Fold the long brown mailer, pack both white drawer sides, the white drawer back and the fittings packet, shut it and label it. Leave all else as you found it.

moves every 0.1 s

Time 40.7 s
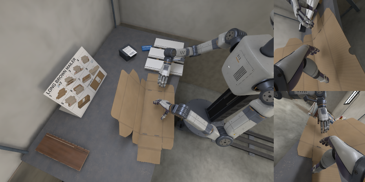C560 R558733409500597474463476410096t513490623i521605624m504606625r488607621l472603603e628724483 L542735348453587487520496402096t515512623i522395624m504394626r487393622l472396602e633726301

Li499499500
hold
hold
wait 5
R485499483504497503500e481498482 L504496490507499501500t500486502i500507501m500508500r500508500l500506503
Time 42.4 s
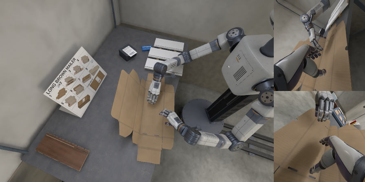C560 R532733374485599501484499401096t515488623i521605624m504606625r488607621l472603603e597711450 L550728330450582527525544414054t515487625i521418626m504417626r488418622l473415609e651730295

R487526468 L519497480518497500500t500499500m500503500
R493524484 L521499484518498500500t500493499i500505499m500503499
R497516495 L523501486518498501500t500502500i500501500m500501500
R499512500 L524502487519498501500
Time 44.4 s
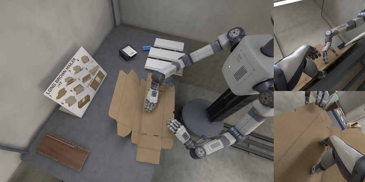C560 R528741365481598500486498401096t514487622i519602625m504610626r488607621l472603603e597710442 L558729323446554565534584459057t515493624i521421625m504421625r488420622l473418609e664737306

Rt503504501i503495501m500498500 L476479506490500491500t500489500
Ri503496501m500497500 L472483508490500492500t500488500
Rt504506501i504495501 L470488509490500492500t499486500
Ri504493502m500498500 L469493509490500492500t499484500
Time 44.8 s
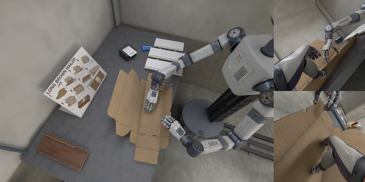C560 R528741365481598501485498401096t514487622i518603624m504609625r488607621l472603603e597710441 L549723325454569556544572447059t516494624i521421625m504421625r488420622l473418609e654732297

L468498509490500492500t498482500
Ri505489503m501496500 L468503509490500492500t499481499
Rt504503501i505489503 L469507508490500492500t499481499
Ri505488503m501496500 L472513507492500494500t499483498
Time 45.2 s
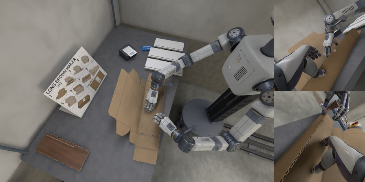C560 R528742365481598501485499401096t514488622i519603625m504607625r488607621l472603603e597710441 L538723328463581545552558437051t516487625i521421625m504421625r488420622l473418609e641726293

Rt505503501i506488503 L473517506495500496500t498485498
L476522506498500498500
Rm500501500 L480524505
Ri506489503 L488519503t496495499
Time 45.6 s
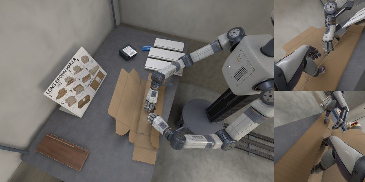C560 R528741365481598501485498401096t515489622i520601625m504605625r488607621l472603603e597710441 L529729329466585541554553435040t517476623i521421625m504421625r488420622l473418609e633723296

Lt496499500
Lt495502501
Lt494505501
Lt494507501
Ri505492502 Lt494508501
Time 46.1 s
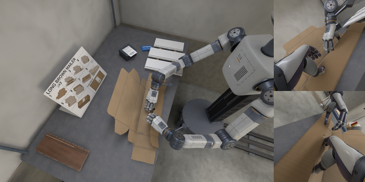C560 R528741365481598501485498401096t516489623i521600626m504606625r488607621l472603603e597710441 L529730329466585541554553435040t517476623i521421625m504421625r488420622l473418609e633723296

L496511502t493510501
L502503500t493511501
Ri504493501 L511493499t493513501
L520488496499500499500t494513501
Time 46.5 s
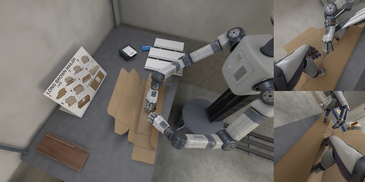C560 R527741365481598501485498401096t517489623i522600626m504606625r488607621l472603603e597710442 L532726329466585540554553435050t512486624i521421625m504421625r488420622l473418609e634723295

Ri503494501 L527488496497500497500t496509501
L530494496496501496500t498505500
Ri503492502 L531500496495501495500t500501500
Rt502503500i502491502 L531508496495501495500t502497500
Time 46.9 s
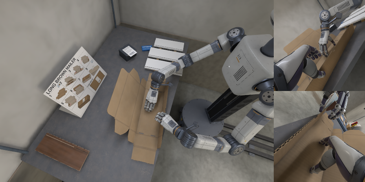C560 R528741365482598501485498401096t517489623i522600626m504606625r488607621l472603603e597710442 L545724327471589534557545431056t510492624i521421625m504421625r488420622l473418609e643724289

L528512496495500495500t504495500
Rt501503501i502492502 L518511497t504495500
Rt501503501i502491502 Lt503496500
hold
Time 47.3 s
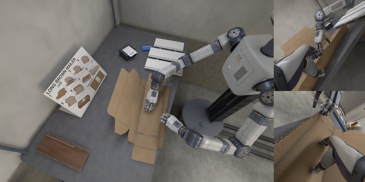C560 R528741365482598500485497401096t516489622i521600626m504606625r488607621l472603603e597710442 L552727326474591531558541430051t514487625i521421625m504421625r488420622l473418609e650724286

hold
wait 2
L498502500
L497503500
hold
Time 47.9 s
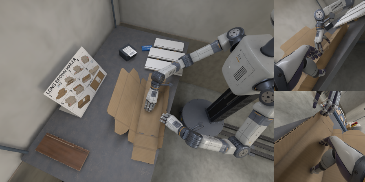C560 R528741365482598500485497401096t516489622i521600626m504606625r488607621l472603603e597710442 L551727327474591532558541430050t515486625i521421625m504421625r488420622l473418609e650724286

Rt501503500
L499501499
hold
Rt500503501i502492502
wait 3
Ri502493501
R501513502i502494501 L498499500500501499500t500506500i500494500m500494500r500494500l500494500
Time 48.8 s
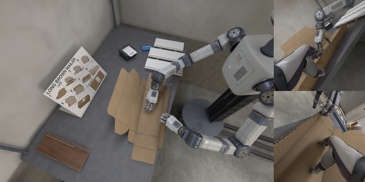C560 R528741365482598500485497401096t515489622i521599626m504606625r488607621l472603603e597710442 L551727326474591532558541430050t515486625i521421625m504421625r488420622l473418609e650724286

R501507502 L498487499497505499500t500515500i500485500m500485500r500485500l500489499
R501501502 L496475499495511499500
R501495502 L489475499492517498500
R502489503501501499500t500510503i501491502m500493500r500493500l500495503 L483484500490521497500l500496499
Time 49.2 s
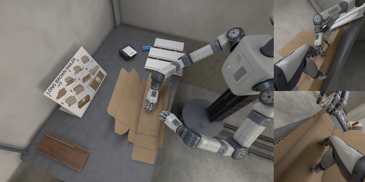C560 R528740365483599502485499401095t516491623i522596627m504606625r488607621l472603603e596710442 L550720326480594529548535420079t515500625i521406626m504406625r488406622l473407608e641718283

R505486509498511498500t500511502i499492499m500487500r500487500l500490505 L478492500489522497500
R508487516495521496500i498495498m500487500r500487500l500490505 L476498501489522497500
R510490522494527495500t499503499i499499498m500494500r500494500l500496502e513514527 L475501501489523497500
R510492523493528495500t499502499m500495500r500495500l500497501e510509532 L476504501489523497500
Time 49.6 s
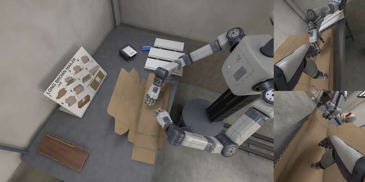C560 R531735371487599500461495408073t515502625i521588625m504593625r488593621l472593608e599713448 L540718326492598518520519404080t515501625i521406625m504406625r488405622l473406607e620705286

R508496524493527495500t499500500m500499501e512510529 L480510501489523497500
R507499525493527495500t500511500i500494500m500496500 L486517501489522497500
R506500525493527495500t500502500i500501500m500499500 L492526500491518498500
R506501526493528495500i500501500 L497534500494512498500
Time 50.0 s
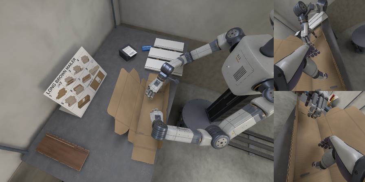C560 R534734381493600493428490431065t515508625i521586625m504589625r488590621l472591608e606719458 L534725326499600505490505401080t515501625i521406625m504406625r488405622l473406607e606695295

R505501526494528495500 L500543500496506499500
R505501526494527495500 L502545500
R505502526494527495500 L509531498
R505502526493528495500 L516513497
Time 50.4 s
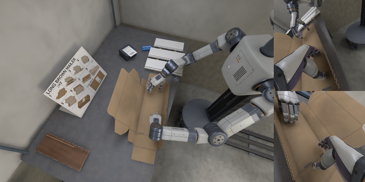C560 R537734392496599486407491465070t515505624i521589625m504590625r488590621l472591608e614725461 L536741325501600501484501401081t514501624i521406625m504406625r488405622l473406607e607699297

R506501526493528495500 L517502497500498501500
R506501525494527495500 L516502498501496500500t502499500
R505502525494527495500 L516501500501495499500
R506502527494525495500 L518502501501494499500t503498500
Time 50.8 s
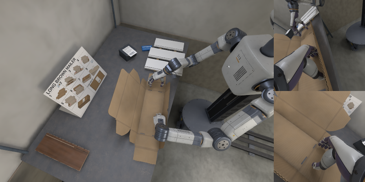C560 R539734402495597477400496506070t515505624i521589625m504590625r488590621l472591608e621730460 L542741325500600501488501401081t514502624i521406625m504406625r488405622l473406607e614704292

R513503535496517496500 L520502501500493499500
R518502541499508498500 L522501501500493499500
R513502529 L521501501501493500500t503498501
R505501511 L519501502501493500500
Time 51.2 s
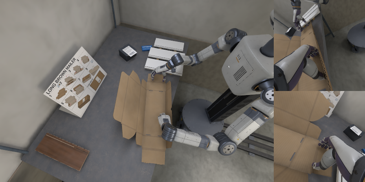C560 R545735417494597475402500522070t515505624i521589625m504590625r488590621l472591608e629732466 L550741325500600501497501400080t515501624i521406625m504406625r488405622l473406607e623710287

L516502500501494499500
L513502500501495499500t503498500
L509502500
L504502501
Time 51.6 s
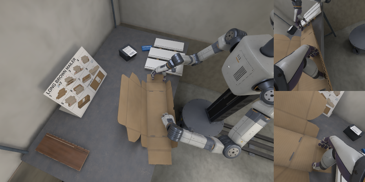C560 R545735417495597475402500521070t515505624i521589625m504590625r488590621l472591608e629732466 L556741325500600501504501400080t515501624i521406625m504406625r488405622l473406607e629712284

hold
hold
hold
R515501500500496500500 L490500505500501503500
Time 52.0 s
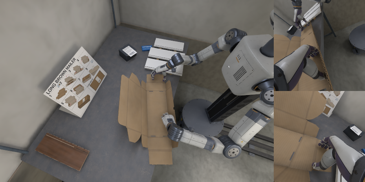C560 R545735416495597475402500521070t515505624i521589625m504590625r488590621l472591608e629732466 L556741326500600501504501400080t516501624i521406625m504406625r488405622l473406607e629712284

R530503499500493500500 L480499510500502506500
R535503494500491500500 L475498513500502508500t499498500
R529502485500490500500 L475498512499502509500t498499500
R517501473500490500500 L475498512499503509500t498500500
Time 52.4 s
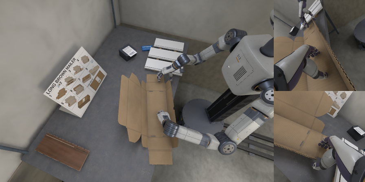C560 R558736412498597475400499508070t515505624i521589625m504590625r488590621l472591608e637734470 L545741331489599500500500400079t517499624i521406625m504406625r488405622l473406607e624711288

R505501467500491500500 L476498510499503508500t498501500
R494500479 L483503507
R487500496 L492509503500500502500t499501500
R478500504e485493501 L497512501
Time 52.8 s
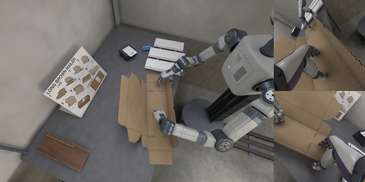C560 R556736405499597475400499501070t515504624i521589625m504590625r488590621l472591608e633734466 L539741333483598501498501400080t515500624i522406625m504406625r488405622l473406607e620710292

R468500503 L498516500
R462501496
R462502487 L498516499i499499500
R468503477
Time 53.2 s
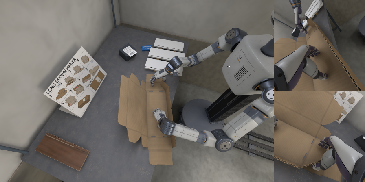C560 R542736403499597474400500501072t514502624i521589625m504590625r488590621l472591608e624730462 L539741333482598502498501400080t515502624i521407625m504406625r488405622l473406607e620710293

R475502470t501502500
R485502465500500500500e480491484 Li499498500
R495501463t502503501e480488494 L498516499t499499500
R506502465t503503501e485490498
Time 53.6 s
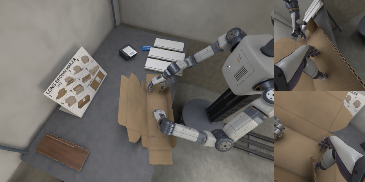C560 R538736389499597475400499501070t514505624i521589625m504590625r488590621l472591608e615726456 L539741333482598502498501400080t516501624i521407625m504406625r488405622l473406607e620710293

R512502471e492494498
R503502490e495496503 Lt499498500
R489502510t502499500 Lt499498501i499498500
R484503524 Li499498500
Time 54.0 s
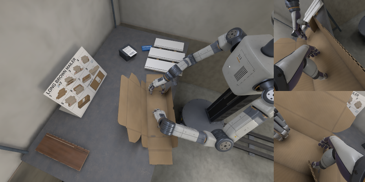C560 R539736387499597474400499501068t516506625i521589625m504590625r488590621l472591608e612724457 L539741333482598502498501400080t515501624i521406625m504406625r488405622l473406607e620710293

R488502527t501498500
R496502527 Li499497500
R500502529t499498499
R498503535 Lt498498500
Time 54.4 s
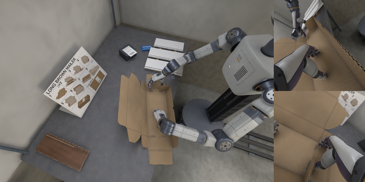C560 R538736399499597474400499501070t516504624i521589625m504590625r488590621l472591608e615724465 L539741333482598501498501400080t515501625i521406626m504406625r488405622l473406607e620710293

R493504541500500499500
R484503540t499500500
R476503534
R464502521 Li499497500
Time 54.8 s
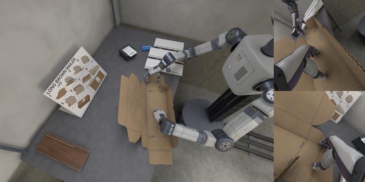C560 R532736415499597474400500501070t515504624i521589625m504590625r488590621l472591608e617722475 L539741333482598501498501400080t515501625i521406626m504406625r488405622l473406607e620710292

R458503507
R465501485
R480501471 Li499496499
R502501475e496501489
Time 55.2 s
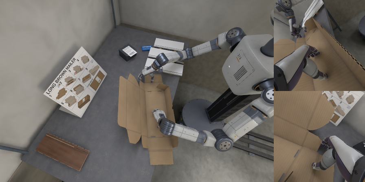C560 R520736411499597474400500503072t515504624i516592625m504590625r488590621l472591608e609718469 L538741333482598501499501400079t515502624i519409626m504406625r488405622l473406607e620710293

R522501484i503498500
R533503488m500499500 Lt499497500
R533503486i505494501 Li502492499
R528500485i504496501 Li502492499
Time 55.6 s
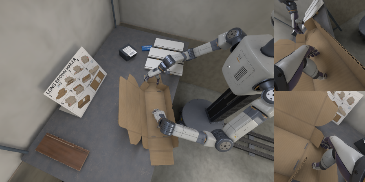C560 R533735407499597474400499502070t515504624i520589625m504590625r488590621l472591608e614722470 L538741333481598501499501400079t513500624i518407625m504406625r488405622l473406607e620710292

R524498482
R519497476i502498501 Lt501498500i503493499
R512498472t500497500i501502500m500503500r500503500l500502499 Li504492499
R503502471i501503500
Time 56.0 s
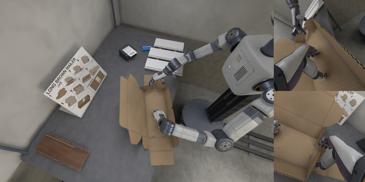C560 R540734397499597474400499502072t514503624i523589626m504591625r488592621l472592608e615724466 L538741333481598501499501400079t514500624i519407625m504406625r488405622l473406607e620710292

R497506473i500503500 Lt501499501i504492500
R494508473t501498500i500503500l501499500 Lt501499501i505492500
R493510473i499503500l501499501 Lt502499501
R493510473t503499500e493498482 Li506492498
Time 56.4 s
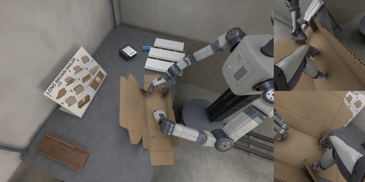C560 R539736386500597474400500501076t514502624i522593626m504592625r488593621l473593608e613724458 L538741333481598501499501400083t514501624i521402625m504406625r488405622l473406607e620710293

R494509474e491495487 Li503496499
R495506484i500501500l499502499e493495494 Lt501494501i500502501m500502501
R497503494t502498500 Lt501489501i500506502m500503501
Ri499501500 Lm500503500
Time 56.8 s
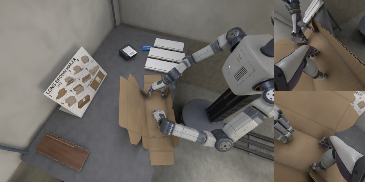C560 R538738380499597474400500501076t516502624i522593626m504592625r488593621l472594607e610723454 L538741333481598501499501400081t514501625i520401626m504408626r488405622l473406607e620710293

Rl500500501 Lt502488501i500507501
Rl501500500
Rt500499500i500500499l500499500
R496503500 Lt502489501i501506501
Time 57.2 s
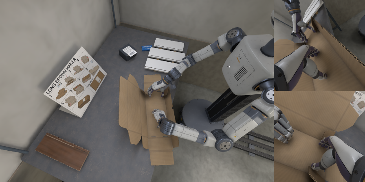C560 R538738381499597474400500501076t516501624i521592625m504592625r488593621l473591608e610723454 L538741333481598501499500400081t513501624i520401625m504409625r488405622l473406607e620710293

R495504500t499499500 Lt502491501i501505501m500499500
Lt502492501
hold
R497503499
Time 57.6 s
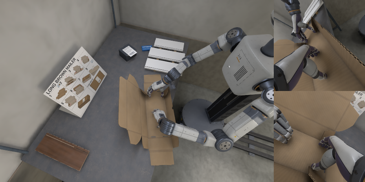C560 R537738381499597474400500501076t516501624i521592625m504592625r488593621l473590609e610723454 L538741333481598501499500400081t513501624i520401625m504408625r488405622l473406607e620710293

hold
Rt499500500
hold
R492504499500498500500
